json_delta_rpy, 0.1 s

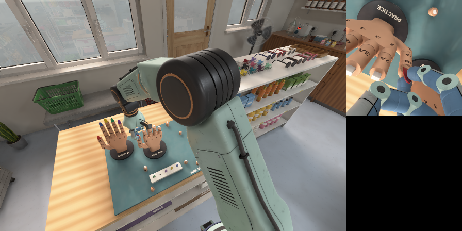R 507 137 186, 3 -3 -100, 0 100 -3, 16, tips 0 27 97, 9 8 147, -8 4 145. Base. Camera 47 173 712, 66 -32 -68, -44 -90 0

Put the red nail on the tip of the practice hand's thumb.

{"arm": {"grip": 0.14, "index": {"index_x": 1.4, "index_y": -0.7, "index_z": 0.0}, "middle": {"middle_x": -0.8, "middle_y": 0.9, "middle_z": -1.0}}}
